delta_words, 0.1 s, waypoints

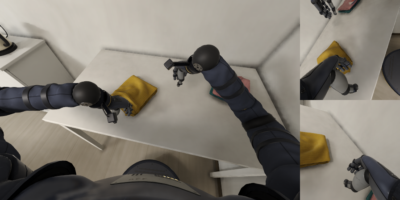R 134 390 393, 0 100 1, -13 -1 99, 28, tips 15 25 124, 21 69 125, 4 69 125, -12 69 122, -28 71 109. L -131 473 240, -15 98 -15, -71 -21 -67, 55, tips 15 -12 125, 21 -82 126, 4 -82 125, -12 -82 121, -28 -84 109. Base. Head 6 54. Camera 534, 0 81 58, 100 0 0

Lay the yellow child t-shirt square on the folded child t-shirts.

R left 4 down 2 away 3 close 1t500500500i500501500m500501500r500500500l500500500 L up 9 away 6 tipaway 0 close 25t500487500i500512500m500512500r500512500l500512500 B500500500 E497500
